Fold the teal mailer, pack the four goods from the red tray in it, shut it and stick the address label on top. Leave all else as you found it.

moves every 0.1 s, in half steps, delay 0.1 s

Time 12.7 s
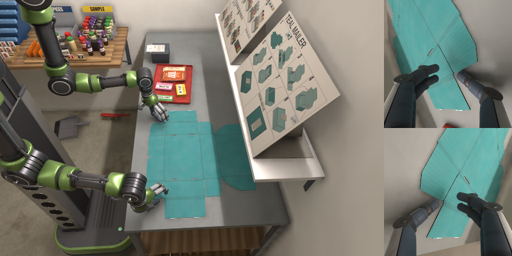C550 R471739361544576549550435557033t500475645i512525646m488525646e370674354 L466738463549575456444566551034t500526646i512475647m488475647e364675461

R496494506t500497501 L496498493
R496490505 L495492496
R496482505t500499500 L495486496t500505501
R497476504t500501500 L495478496t500503501
R499470507t500503499 L498470492t500499501
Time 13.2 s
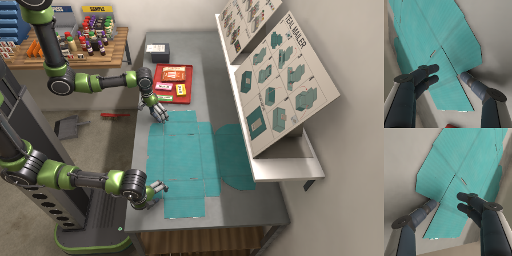C550 R471737362544576549550435557038t500469647i512525646m488525646e370675354 L466737462549576456444565551042t500534646i512475647m488475647e364675461

R498468510t500504499 L499466489t500496500
R497476508t500505499 L500476491t500493500
Rt500506499 L499486494t500490499
R498496505t500507499 Lt500488499
Lt500488498
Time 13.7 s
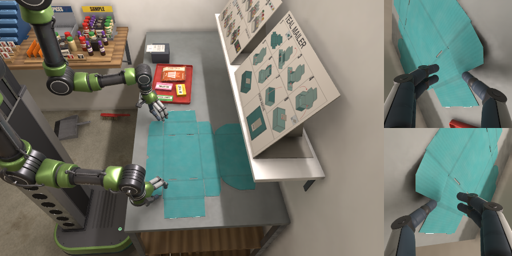C550 R471731363544576548550435557038t500470646i512525646m488525646e369674354 L465731461549576457444565551044t500535647i512475647m488475647e363674461

R498500505t500507499 Lt500488498
Rt500507499 Lt500488498
Rt500507499 Lt500489498
Rt500507499 L501502493t500490498
hold
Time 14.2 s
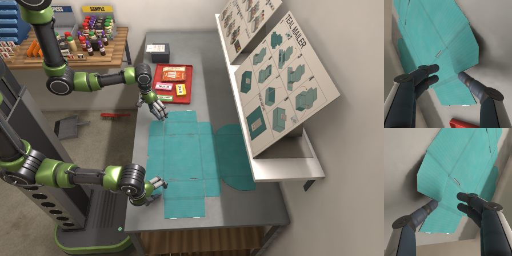C550 R470731363544576548550435557035t500473646i512525646m488525646e369674354 L465731461549576457444565552035t500527646i512475647m488475647e363674461

hold
Rt500506499
hold
R501494497t500506499 L502498481t500495499
R500478482 L503490467
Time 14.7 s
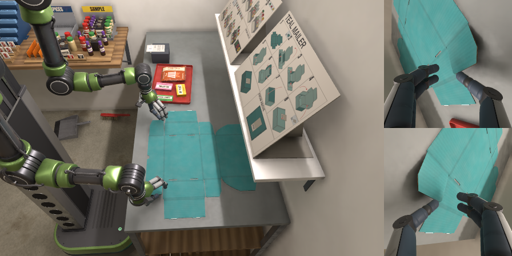C550 R470731362544576548550435557034t500474645i512525646m488525646e369674354 L465731461549576457444565552032t500524645i512475647m488475647e363674461

R500466487 L503484453
R498458505 L501480450t500498500
R498454530t500501500 L499470453t500504501
R495458547t500499500 L498462456t500506501
R492464560t500498500 L500458455
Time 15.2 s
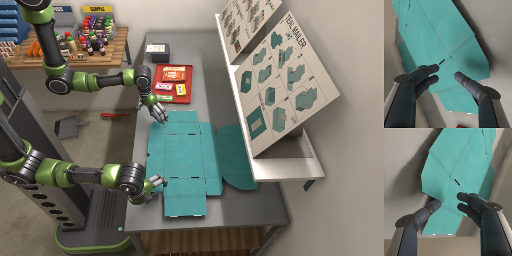C550 R471724362544576549550435556029t500479645i512525646m488525646e369674354 L466728453549576456444565551029t500521644i512475647m488475647e362674462

R494472568t500497500 L501460450
R494488575 L501466441
R494508577t500498500 L503472431
R495530574 L502488425
R493544566t500499500 L503506422
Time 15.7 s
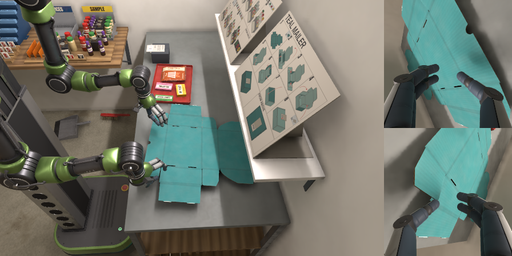C550 R470720378544576548550435557033t500475645i512525646m488525646e369674351 L466720441549576456444566551034t500526645i512475647m488475647e363674464

R495552556 L503528427
R495558547t500500501 L502544434
R497556538 L501554445
R497550529 L501558454
R497536520 L500554464
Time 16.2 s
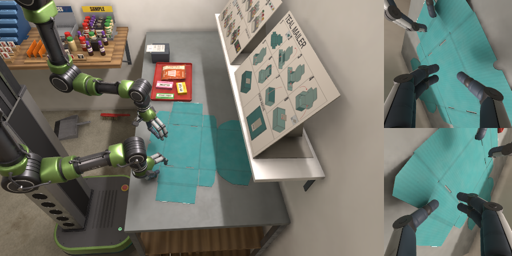C550 R469731390544576548550435556034t500474646i512525646m488525646e370674350 L467726425549576456444566551034t500526645i512475647m488475647e367675466

R497522511 L499550471
R499488489 L497536481
R501448463 L497522490
R514428430 L499488512
R527434403 L499448537
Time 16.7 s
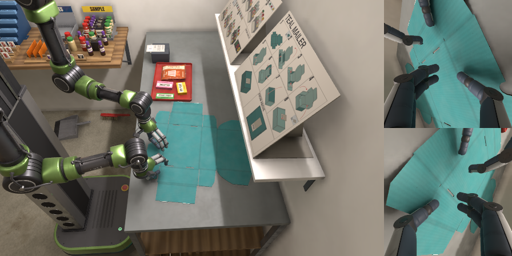C550 R469733390544576549550434556034t500474646i512525646m488525646e370674350 L467736419549575456444566550034t500526645i512475647m488475647e370675466

R549454390 L506428569
R569472388 L517434599
R592490408 L535456617
R614504433 L557472619
R629514454 L581490602
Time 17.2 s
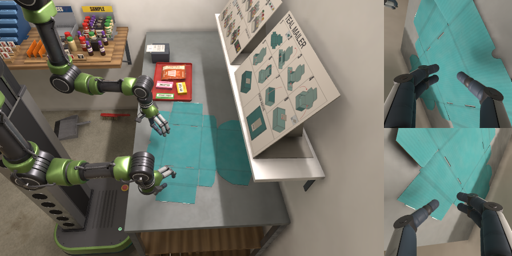C550 R481723368544575549550434556034t500474646i512525646m488525646e379675353 L470724435549575455444566550034t500526645i512475647m488475647e368675464

R635518465 L608504580
R636520471 L622514559
R634520472 L630518548
R629528475 L630518544
R619540477 L630518544
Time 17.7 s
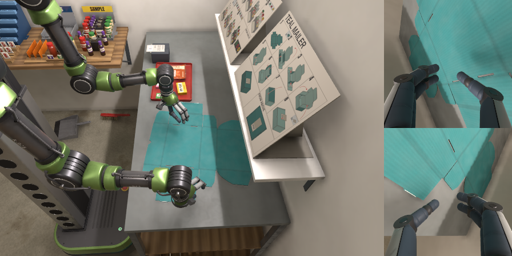C550 R510727360544575549550434556034t500474646i512525646m488525646e409671350 L494725452548575455444566550034t500526645i512475647m488475647e390674464

R588548484 L624528540
R549548491 L615542536
R516538496 L585550526
R500522500 L548546514
R496508509 L516536505
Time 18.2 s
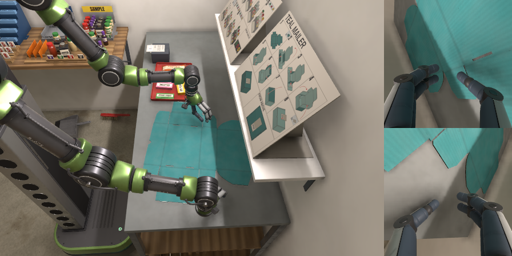C550 R528737356543575549550434556034t500474646i512525646m488525646e429663348 L521733460548575455444566550034t500526645i512475647m488475647e418665468

R495500521 L501520502
R496500522 L499508494
L497504481
R499494503 L498504479t500501501
R499488498 L498502483
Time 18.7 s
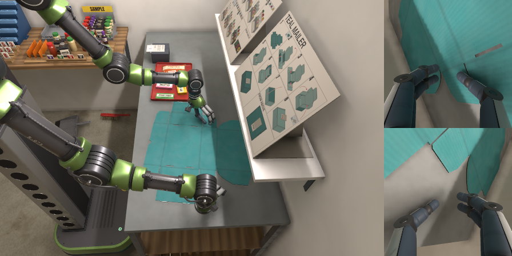C550 R528738359544576549550434556033t500474646i512525646m488525646e429663349 L523738460549575456444566550033t500525645i512475647m488475647e422663468

R498482496 L498496492t500503501
R497478499 L497490499
R497472504 L496484502t500504501
R497466508 L496478502t500502501
R496472509 L498472496t500500501
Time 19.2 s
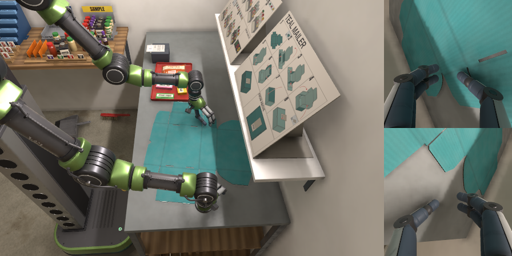C550 R528735359544575549550434556033t500474646i512525646m488525646e428663349 L523737458549575456444566551035t500527646i512475647m488475647e421663467

R496482506 L498466492t500499500
L498470492
Lt500499499
hold
hold
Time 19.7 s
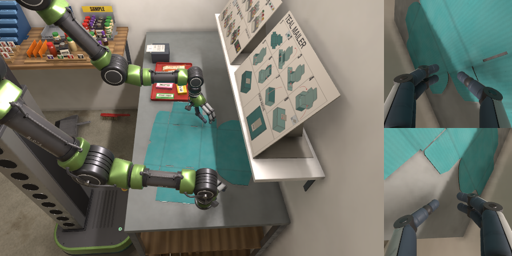C550 R528731360544576549550434556033t500474646i512525646m488525646e427664349 L523731457549575456444566550034t500526646i512475647m488475647e420664467

hold
hold
R498498501 L500498500
hold
R499498503
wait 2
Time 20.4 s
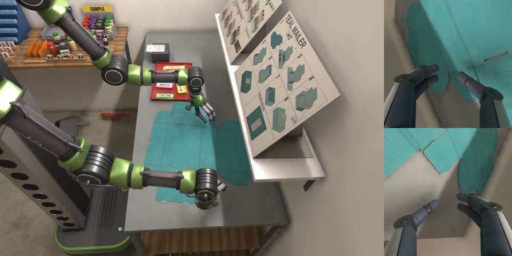C550 R528731360544575549550434556033t500474646i512525646m488525646e427664350 L523731457549575456444566550034t500526645i512475647m488475647e420664467

L498496501
hold
R495498503501506502500
R485498519507526510500
R473496536514548518500 L496498500499494503500
R466496549518564522500 L489498497494476510500
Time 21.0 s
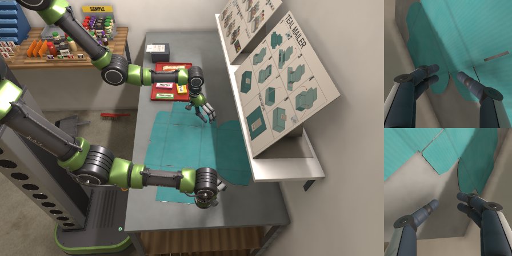C550 R528731361545576547554435553033t500474646i512525646m488525646e426664350 L523731457549575456444566550034t500526645i512475647m488475647e420664467

R463496550519568524500 L478496493487454518500
R464496552519568524500 L472496490482440523500
R463496550519568524500 L471496488481434525500
R466496551519570524500 L473496487481434525500
R466498551522570525500 L474496489480434526500
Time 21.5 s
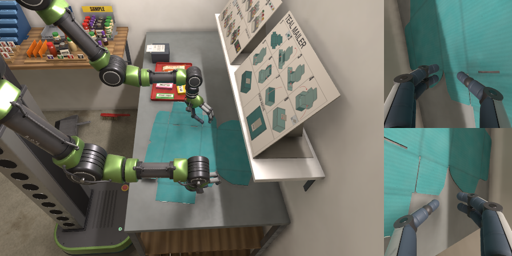C550 R521731372552579533581442509033t500474646i512525646m488525646e420667354 L520731456552578466424561523034t500526645i512475647m488475647e418665466

R467496550522570525500 L472496490480434526500
R465496550522568525500 L473496491480434526500
R465494550519568524500 L472496490481434525500
R466496551519568524500 L475494490481434525500
R467496550519570524500 L474496489481434525500
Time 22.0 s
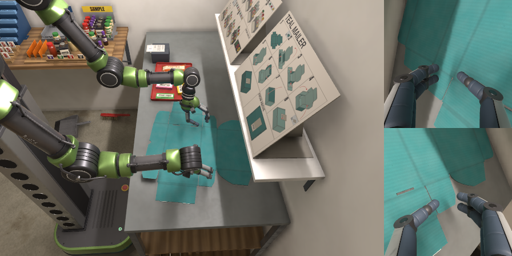C550 R514730383550585518581461457033t500474646i512525646m488525646e414670356 L514730454550584480415544472034t500526645i512475647m488475647e415667465

R467496550519570524500 L475496490480434526500
R466498549520570526500 L473496491480434526500
R466496549522568525500 L473496491481434525500
R467496550521568523500 L475496490481434525500
R467496550521570523500 L475500490481434525500
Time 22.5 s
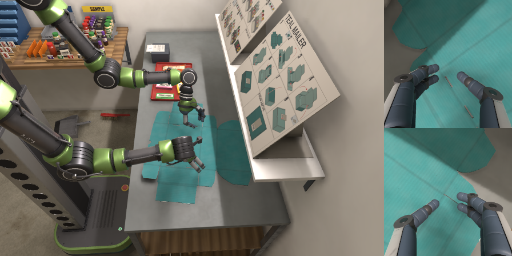C550 R506730394540592506552483416033t500474646i512525646m488525646e409671358 L509730452540591491434521428034t500526645i512475647m488475647e412668465

R466500549519570524500 L475502490480434526500
R468504548519568524500 L475508490481434525500
R472520541517558520500 L476520492482438523500
R476536532514546515500 L478532493485448519500
R485552519509528509500 L487546496490468512500
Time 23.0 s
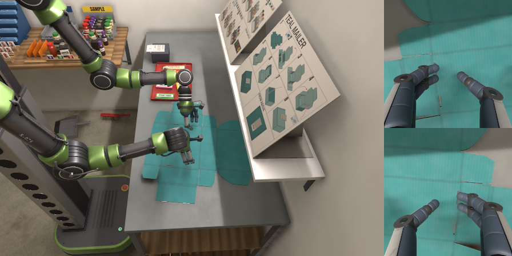C550 R500731405525597502504501400033t500474646i512525646m488525646e404672360 L503731450525597494476500403034t500526645i512475647m488475647e407670465

R493554508 L494552496
R498544501 L497544499499496503500
R499528498 L497528499
R499512498
R498508496500498500500m500500501 L495508496
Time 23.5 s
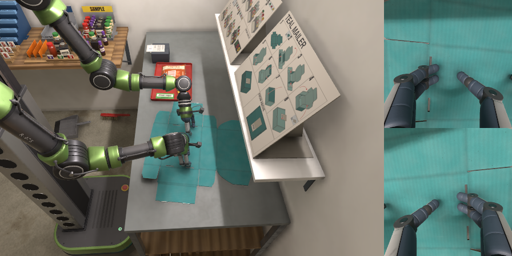C550 R498740407521598503492505400033t500474646i512525646m488525645e404672360 L502740450520598493490495401034t500526645i512475647m488476646e408670465

R501508484500496500500m500501502 L496508484500498500500
R505508470500492500500 L494508471500494500500
R509506460500490500500 L493508461497492499500
R509506457500490500500m500507503 L492508457497490499500m500502501
R509506455500490500500m500508504 L491508455497490499500m500503502
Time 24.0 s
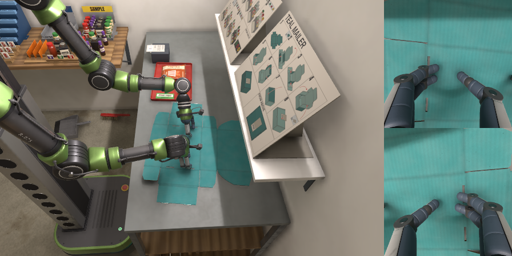C550 R499741404521598504495505400031t500474646i512525646m488520645e405672360 L501740447521598495493496400035t500526645i512475647m488472646e407670464

R507506456500490500500m500509504 L491508455498490501500m500503502
R507506456500490500500m500511504 L491510455498492501500m500505501
R507506456500490500500m500513504 L491510455498492501500m500506501
R508506453500490500500m500515504 L491510455497490499500m500507501
R508506458500490500500m500516504 L490510458496490500500m500508500
